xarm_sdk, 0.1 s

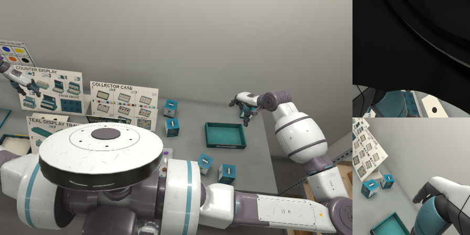R 501 -476 414, 0 0 -100, 87 49 0, 78, tips 21 -11 153, 22 121 155, 9 54 93. L 581 656 274, 0 -1 -100, 0 100 -1, 38, tips 22 -18 153, 22 -98 155, 8 -54 93. Base. Camera -182 -127 1269, 58 -4 -81, 7 -99 9
right.set_servo_cartesian([501.5, -475.8, 413.7, 180.0, -0.2, 119.6])
right.set_gripper_position(559)
right.move_thumb(21.2, -11.0, 152.7)
right.move_index(22.1, 121.3, 155.3)
right.move_middle(8.6, 54.0, 93.5)
left.set_servo_cartesian([581.1, 656.4, 274.3, -179.6, -0.2, -179.7])
left.set_gripper_position(273)
left.move_thumb(21.6, -17.8, 153.3)
left.move_index(21.8, -98.4, 154.5)
left.move_middle(8.4, -54.4, 92.8)
base.move(0.0, 0.0, 0.0)

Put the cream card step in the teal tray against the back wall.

right.set_servo_cartesian([501.8, -475.2, 414.6, 180.0, -0.2, 119.6])
right.set_gripper_position(563)
right.move_thumb(21.1, -10.7, 152.7)
right.move_index(21.9, 126.6, 153.4)
right.move_middle(8.6, 54.0, 93.4)
left.set_servo_cartesian([581.0, 658.5, 214.3, -179.7, -0.1, -179.2])
left.move_thumb(21.8, -17.8, 153.3)
left.move_index(21.8, -98.6, 154.6)
left.move_middle(8.4, -54.0, 92.9)
base.move(0.1, 0.0, 0.0)
